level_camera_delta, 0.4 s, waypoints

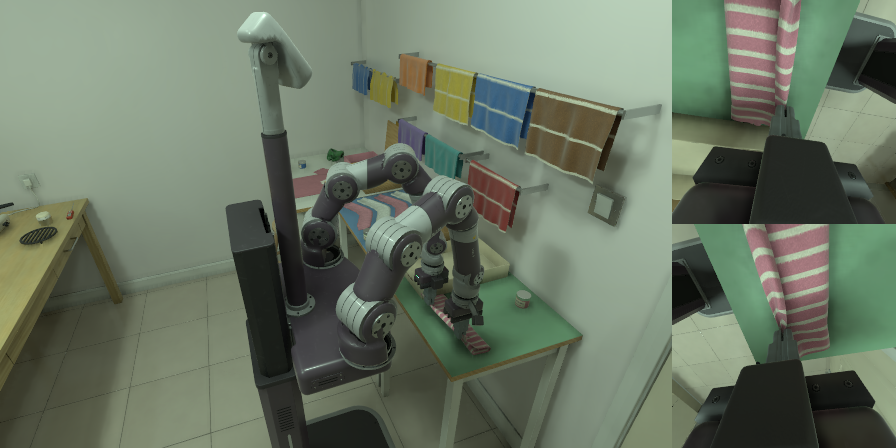R 309 873 830, 0 100 1, 96 0 29, 2. L 250 872 976, -1 100 -1, -95 -1 -30, 2. Base. Camera 927, -3 50 86, 100 6 0

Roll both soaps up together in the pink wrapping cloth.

R500503500500500500501 L498503500500500500502 B500500500
